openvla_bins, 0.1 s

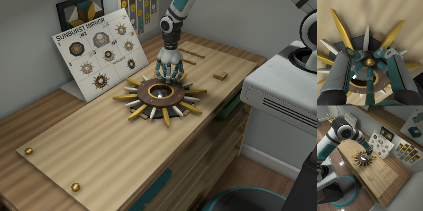R 47 -124 1245, -1 78 63, 48 55 -68, 39, tips 0 -28 147, 26 -8 147, 17 22 147, -16 22 147, -26 -9 147. Base. Camera 743, 1 -78 -62

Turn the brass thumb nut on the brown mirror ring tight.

128 128 128 129 126 126 64 128 128 128 128 128 128 128 128 128 128 128 128 128 128 128 128 128 128
